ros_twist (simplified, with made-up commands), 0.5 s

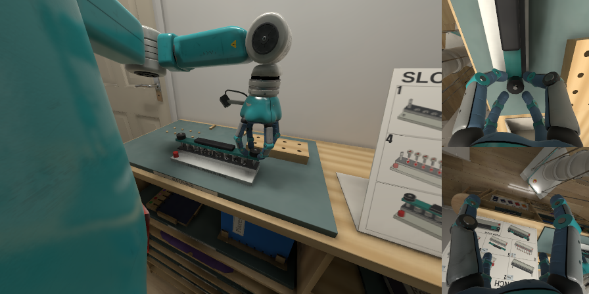R 383 -168 317, 0 0 -100, 0 100 0, 126, tips 0 -73 123, 72 0 123, 0 72 123, -72 0 123. L 376 281 92, 0 0 -100, 36 93 0, 36, tips 0 25 123, 25 0 123, 0 -25 123, -25 0 123. Base. Head 55 28. Camera 129 75 265, 51 72 -47, 82 -57 0

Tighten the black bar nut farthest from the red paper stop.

right_twist: {linear: {x: 0.000, y: 0.000, z: 0.000}, angular: {x: 0.00, y: 0.00, z: 0.00}}
right_gripper: {position: 0.126}
right_thumb: {thumb_x: 0.000, thumb_y: 0.000, thumb_z: 0.000}
right_index: {index_x: 0.000, index_y: 0.000, index_z: 0.000}
right_middle: {middle_x: 0.000, middle_y: 0.000, middle_z: 0.000}
right_ring: {ring_x: 0.000, ring_y: 0.000, ring_z: 0.000}
left_twist: {linear: {x: -0.001, y: 0.001, z: -0.004}, angular: {x: 0.00, y: 0.00, z: -0.03}}
left_gripper: {position: 0.024}
left_thumb: {thumb_x: 0.000, thumb_y: -0.010, thumb_z: 0.000}
left_index: {index_x: -0.013, index_y: 0.000, index_z: -0.001}
left_middle: {middle_x: 0.000, middle_y: 0.012, middle_z: -0.001}
left_ring: {ring_x: 0.014, ring_y: 0.000, ring_z: -0.001}
cmd_vel: {linear: {x: 0.000, y: 0.000}, angular: {z: 0.000}}
head: {pan: 0.00, tilt: 0.00}
